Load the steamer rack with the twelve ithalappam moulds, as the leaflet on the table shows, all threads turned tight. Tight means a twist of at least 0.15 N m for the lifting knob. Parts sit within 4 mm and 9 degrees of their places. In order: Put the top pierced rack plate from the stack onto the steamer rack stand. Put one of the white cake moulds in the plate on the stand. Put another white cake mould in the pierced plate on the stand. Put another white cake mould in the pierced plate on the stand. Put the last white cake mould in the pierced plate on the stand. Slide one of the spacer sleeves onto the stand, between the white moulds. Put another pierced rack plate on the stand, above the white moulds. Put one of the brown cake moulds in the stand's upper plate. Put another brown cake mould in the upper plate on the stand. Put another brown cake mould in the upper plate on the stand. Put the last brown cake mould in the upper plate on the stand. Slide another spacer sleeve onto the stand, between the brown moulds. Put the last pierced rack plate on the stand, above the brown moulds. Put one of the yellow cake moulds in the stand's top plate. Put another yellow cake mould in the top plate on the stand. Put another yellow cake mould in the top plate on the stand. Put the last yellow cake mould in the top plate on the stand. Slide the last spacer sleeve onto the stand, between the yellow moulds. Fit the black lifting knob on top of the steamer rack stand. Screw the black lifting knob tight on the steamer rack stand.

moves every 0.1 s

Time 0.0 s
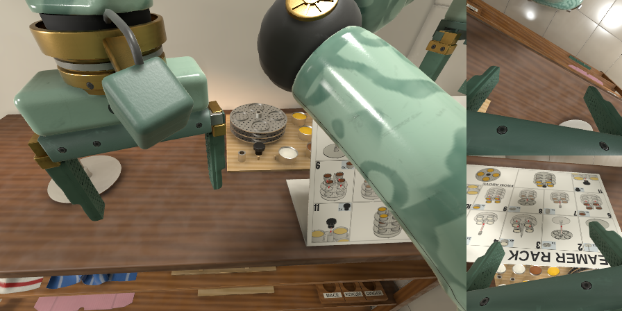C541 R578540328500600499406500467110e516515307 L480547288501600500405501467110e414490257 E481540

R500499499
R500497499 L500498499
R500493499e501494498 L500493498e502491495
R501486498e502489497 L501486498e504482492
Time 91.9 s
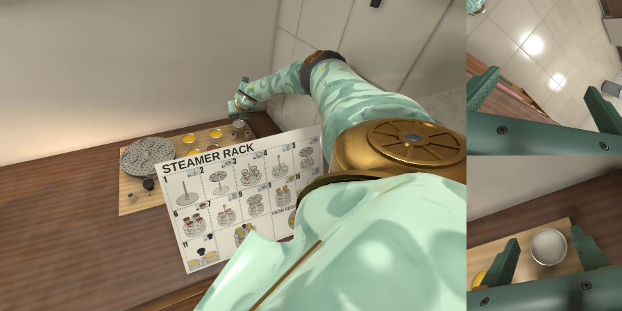C546 R503636439486579560597500523066e544552356 L405575233487586451444453432110e399497196 E447546

hold
R500505500
R501512501
R500519501
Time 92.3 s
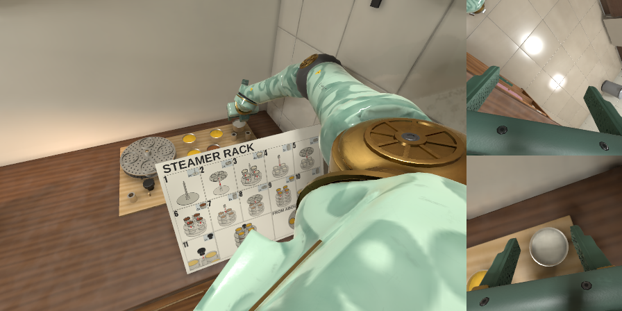C546 R503639439486579560597500523066e543554356 L405575233487586451444453432110e399497196 E447546

R500522501500501500500
R499520500
R500516500
R501509500
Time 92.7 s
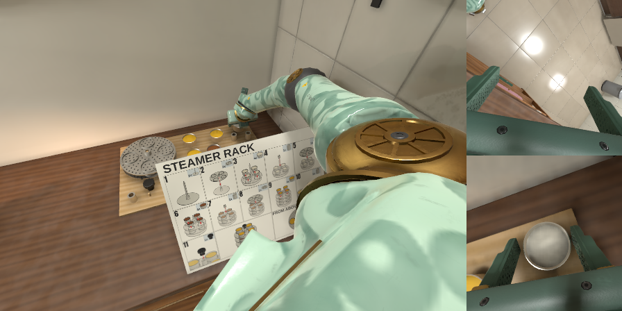C546 R503648439486579560598500522066e538560355 L405575233487586451444453432110e400497196 E447546

hold
hold
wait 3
R501499500
hold
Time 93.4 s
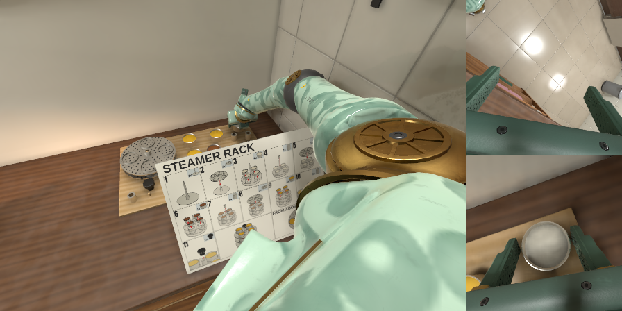C546 R503648440486579560598500522066e537561355 L405575233487586451444453432110e400497196 E447546

hold
hold
R501500499500500500484
hold
hold
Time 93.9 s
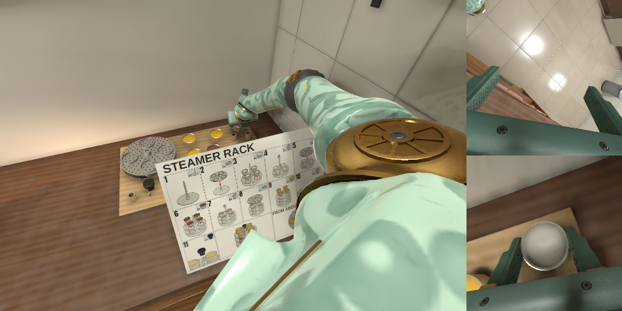C546 R503648439486579560598500522054e538561355 L405575233487586451444453432110e400497196 E447546

R500499500
R500495500
R499488499500499500494
R497481494500496500500
R493476485500492500500
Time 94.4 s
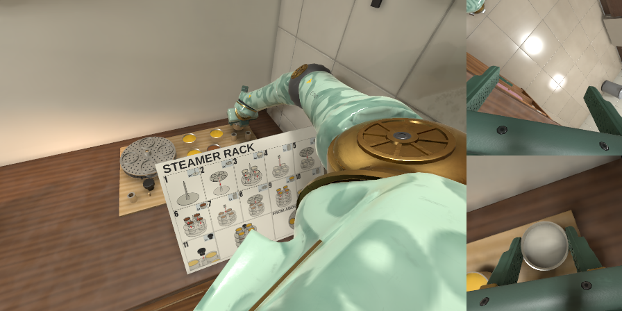C546 R502644439485579560597500524054e541557355 L405575233487586451444453432110e400497196 E447546

R488476478500488500500
R484481472500484500500
R481488469499482500500
R481492468499481501500
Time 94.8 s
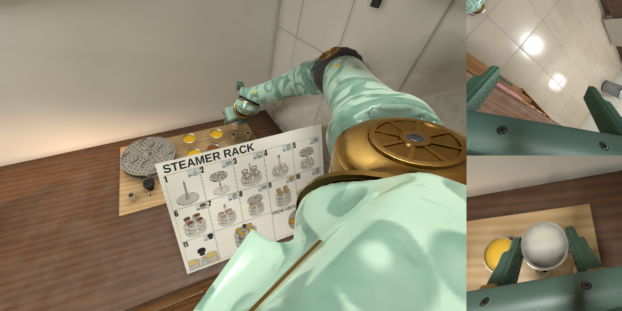C546 R497636430475579557591499541054e552550355 L405575233487586451444453432110e400497196 E447546

R480495467499481501500
R481497467500481500500e510492498
R481498467500481500500e508494498
R481500467499481500500e509499497
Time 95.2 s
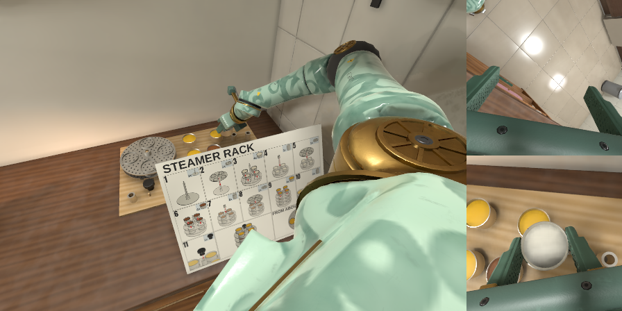C546 R488634415459579547575499566054e557547354 L405575233487586451444453432110e400497196 E447546

R481501467499481500500
R481501467500481500500
R481500467500481500500
R482500467499481500500
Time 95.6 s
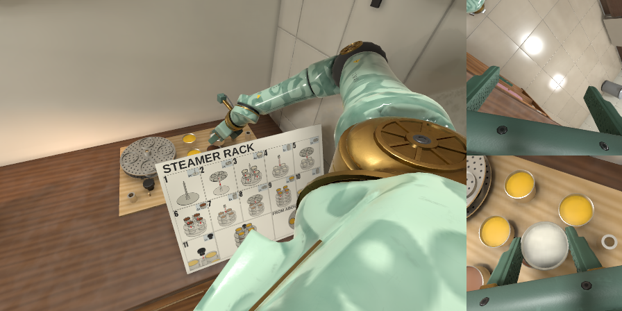C546 R481634401449579534554499584054e559547353 L405575233487586451444453432110e400497196 E447546

R481500467499481501500
R481500467499481501500
R481500467500481500500
R482500467500481500500
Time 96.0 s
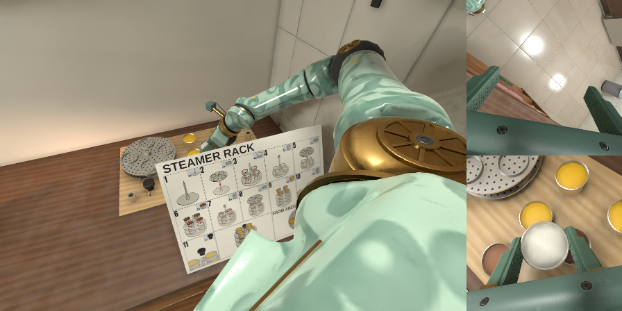C546 R473634388441579519530500595054e558547353 L405575233487586451444453432110e400497196 E447546

R482500467499481500500
R482499467499481500500
R483499468500482500500
R485500471500484500500
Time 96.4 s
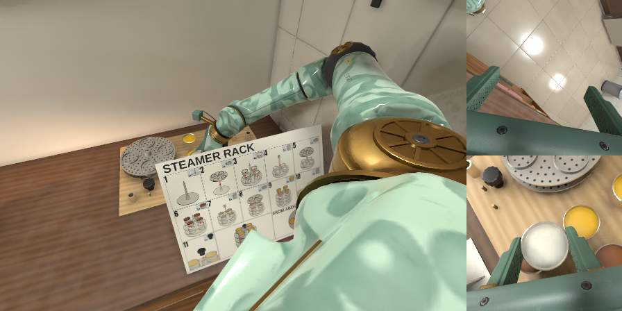C546 R466634376439579504507500600054e555548354 L405575233487586451444453432110e400497196 E447546

R488499477500487500500
R492499483500490500500
R495499490500494501500
hold
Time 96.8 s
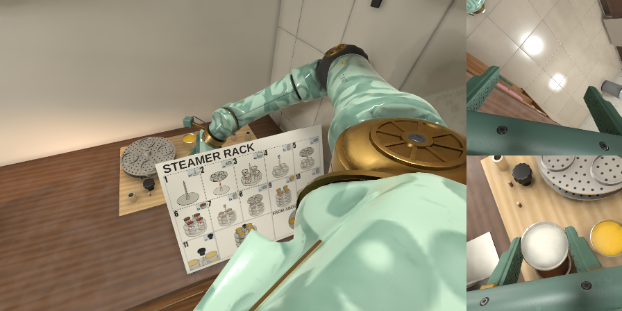C546 R462634368439579494489499599054e553549355 L405575233487586451444453432110e400497196 E447546

R500500499
R500499500
hold
B501502501
B505507505
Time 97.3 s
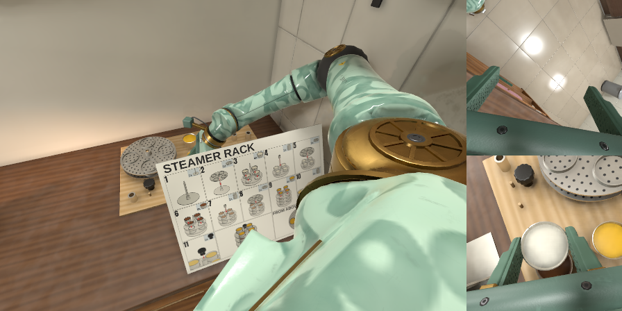C546 R461634367438578493489500599054e553550355 L405575233487586451444453432110e399497196 E447546

B511515512
R498499499500500499500 B517522517
B521528521
B523532524
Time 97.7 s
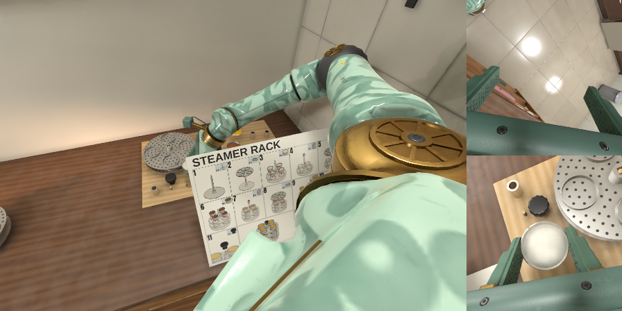C546 R461634367439579493488500599054e556549355 L405575233487586451444453432110e402497198 E447546

B524533526
B524532525
B522529522
B518524518
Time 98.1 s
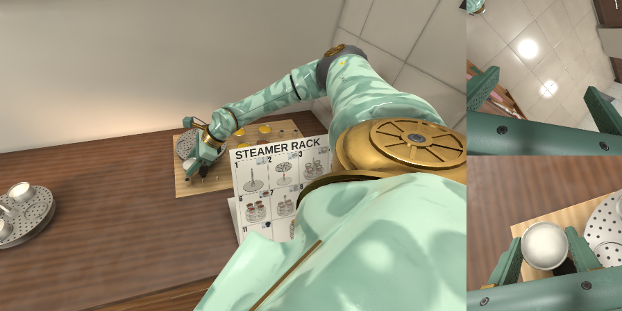C546 R462634367439579493489500599054e556549355 L405575233487586451444453432110e402497197 E447546

B512517513
B506509507
B504504504
B507506505
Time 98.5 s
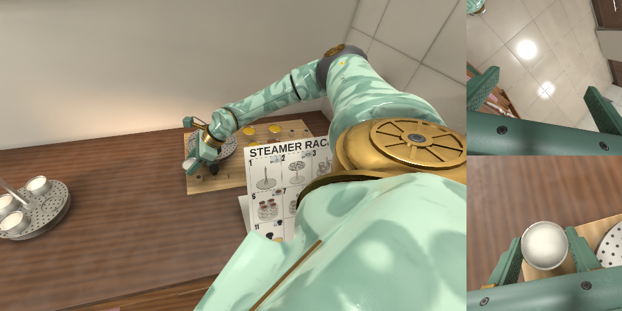C546 R461634367439579493489500599054e552549355 L405575233487586451444453432110e399497196 E447546

B512511509
B516517514
B520521518
B524524521
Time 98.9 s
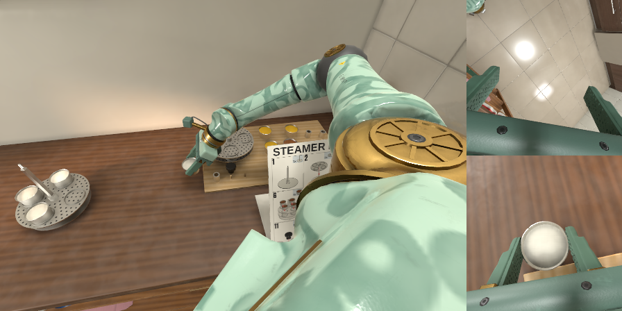C546 R461634367439579493489500599054e555549355 L405575233487586451444453432110e401497197 E447546

B525526522
B525526522
B524525521
B522522519
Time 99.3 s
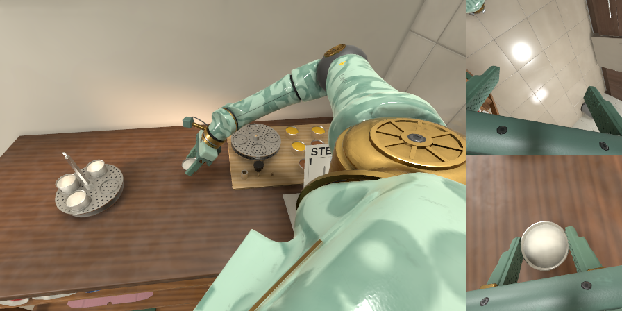C546 R461634367439579493489500599054e556549355 L405575233487586451444453432110e401497197 E447546

B518518515
B513513511
B507507506
B504503503
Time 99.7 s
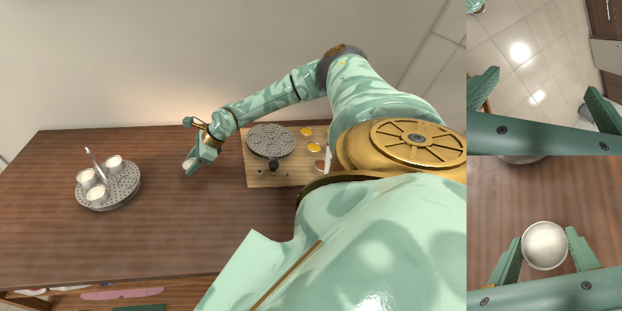C546 R462634367439579493489500599054e553549355 L405575233487586451444453432110e400497196 E447546

B505504504
B510508508
B515512512
B520515515
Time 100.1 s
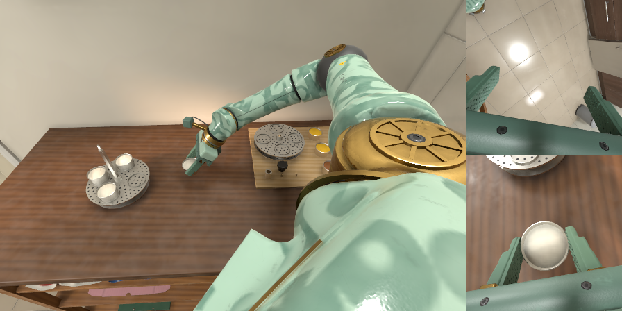C546 R461634367439579493489500599054e555549355 L405575233487586451444453432110e401497197 E447546

B523518518
B525520520
B526521521
B526520520
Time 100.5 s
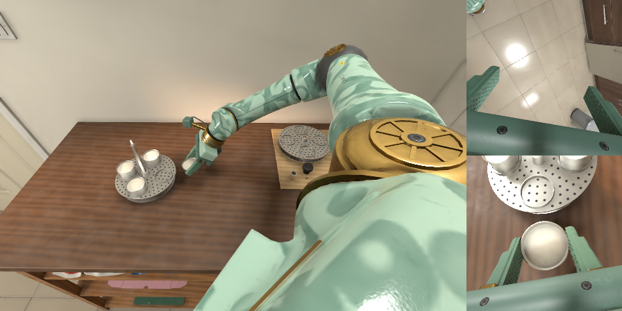C546 R461634367439579493489500599054e555549355 L405575233487586451444453432110e401497197 E447546

B525519519
B522517517
B518514514
R501499499 B513510511
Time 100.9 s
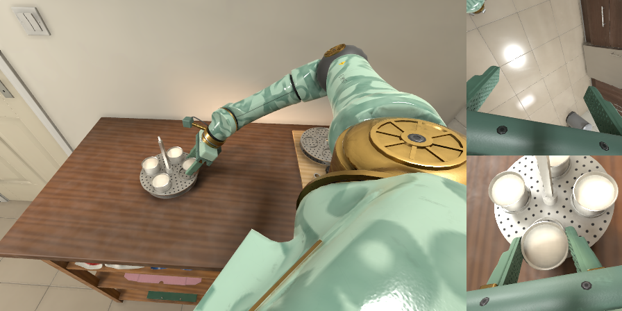C546 R461634367439579493489500599054e554549355 L405575233487586451444453432110e401497197 E447546

B508506507
hold
hold
hold
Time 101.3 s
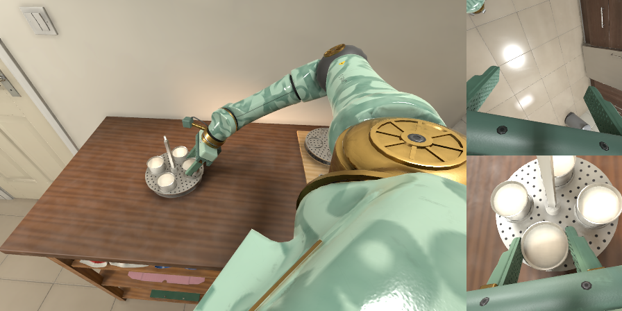C546 R461634367439579493489500599054e552549355 L405575233487586451444453432110e399497196 E447546

hold
hold
R499504500
R499508501
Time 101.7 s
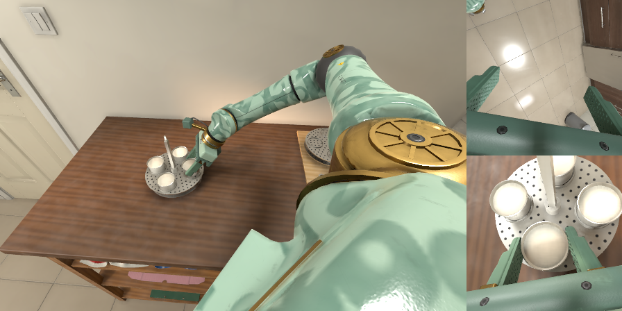C546 R461636367439579493489500599054e552550355 L405575233487586451444453432110e400497196 E447546

R499509501
R500508500
R500505499
hold
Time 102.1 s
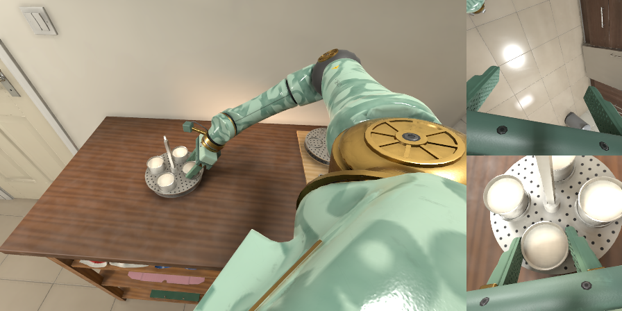C546 R461639367439579493489500599054e550552355 L405575233487586451444453432110e400497196 E447546

hold
R501500500500500500512
hold
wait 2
R501499500
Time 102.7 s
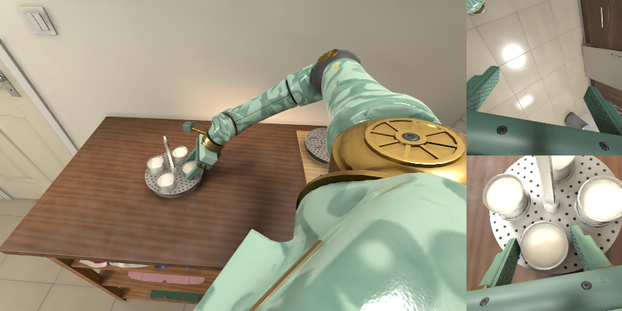C546 R461639367439579493489500599066e551552355 L405575233487586451444453432110e400497196 E447546

R508497500
R516495501
R528493502
R536491503500499500472
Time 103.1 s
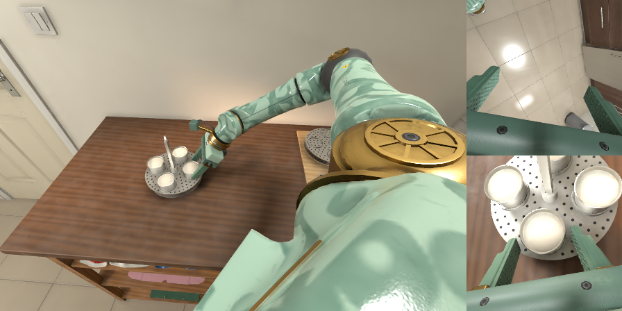C546 R467637368439579493489499599066e557550354 L405575233487586451444453432110e400497196 E447546

R538493503499493500500
R535497502499487500500
R527500502499483500500
R521502501500481500500
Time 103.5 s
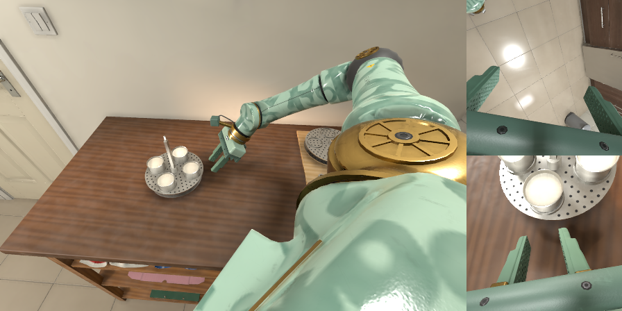C546 R482636369441579484474500596038e566549350 L405575233487586451444453432110e399497196 E447546

R517503500500480500500
R516504500499481500500
R514503500499483501500
R513503500500485501500
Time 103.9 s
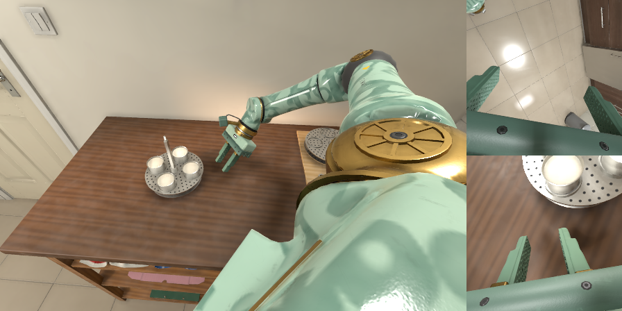C546 R489637370447579468449500586038e564551351 L405575233487586451444453432110e400497196 E447546

R510502500500488500500
R507502500500491499500
hold
R501500500500499500500
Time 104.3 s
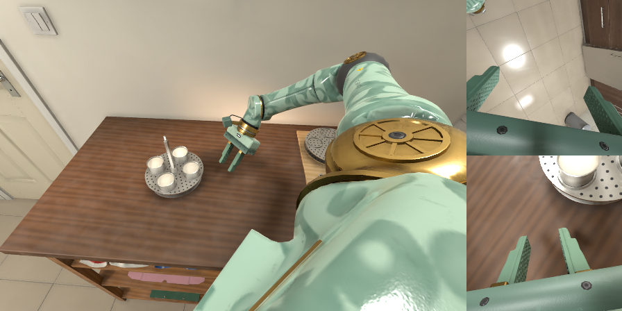C546 R492638370452579462438500578038e562552352 L405575233487586451444453432110e400497196 E447546

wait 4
R500500500
hold
hold
hold
B499499499
B494496496
